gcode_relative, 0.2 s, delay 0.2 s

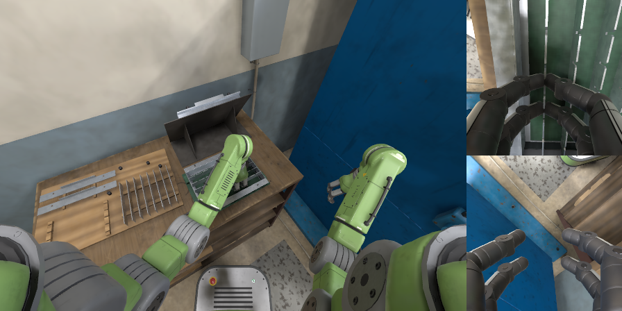R 384 -410 107, 0 0 -100, 22 97 0, 40, tips 18 -28 146, 18 28 147, -18 28 147, -18 -28 147. L 470 -9 57, -2 1 -100, 87 50 -1, 0, tips 19 6 145, 18 -5 146, -18 -5 145, -18 6 145. Base. Head 0 53. Camera 97 8 765, 60 0 -80, 0 -100 0

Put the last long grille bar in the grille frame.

T1 G91 G1 X0.0 Y0.0 Z0.0 A0.0 B0.0 C0.0 S40.1
T2 G91 G1 X-0.5 Y0.0 Z-4.2
